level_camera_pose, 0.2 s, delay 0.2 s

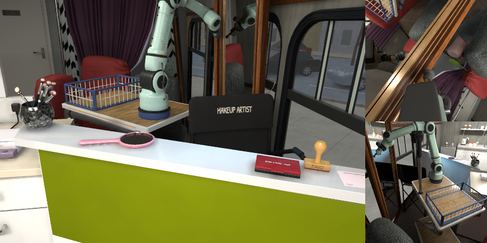R 231 90 1934, 27 58 77, -61 72 -33, 40. Camera 1439, 1 33 94, 100 -2 0
R558522734527558577439572467040

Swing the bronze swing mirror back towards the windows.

R564523739530557576438572470040
